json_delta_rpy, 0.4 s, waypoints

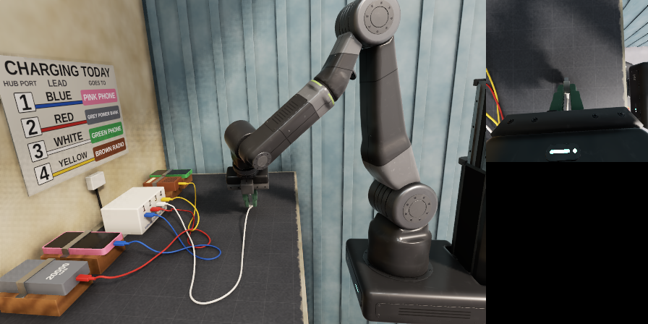R 452 -36 41, 3 -42 -91, -100 -6 -1, 11. Base. Camera 329 733 371, 17 -95 -26, -99 -16 -7

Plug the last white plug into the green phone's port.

{"arm": {"position": {"x": -0.2, "y": -0.3, "z": 17.2}, "rotation": {"roll": -0.1, "pitch": 0.1, "yaw": 0.0}, "grip": 0.00}, "base": {"forward": 0.1, "left": 0.0, "turn_left": 0.0}}
